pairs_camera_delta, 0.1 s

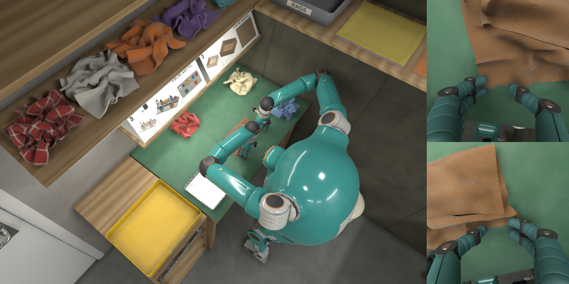R 260 -68 1675, -1 51 86, 78 -54 33, 35, tips 0 -27 145, 12 26 147, -12 26 147. L 178 57 1600, -1 51 86, 52 -73 44, 36, tips 0 27 145, 12 -26 147, -12 -26 146. Base. Camera 1422, 1 -51 -86

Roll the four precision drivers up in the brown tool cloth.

R: position x=+0 y=+0 z=+1 grip=+1 thumb thumb_x=+0 thumb_y=+1 thumb_z=+0 index index_x=+0 index_y=+1 index_z=-1 middle middle_x=+0 middle_y=-1 middle_z=+0 | L: position x=+0 y=+0 z=+0 rotation rx=+0.1 ry=+0.0 rz=+0.0 grip=+1 thumb thumb_x=+0 thumb_y=-1 thumb_z=+0 index index_x=+0 index_y=+1 index_z=+0 middle middle_x=+0 middle_y=+0 middle_z=+0 | base forward=+0 left=+0 turn_left=+0.0
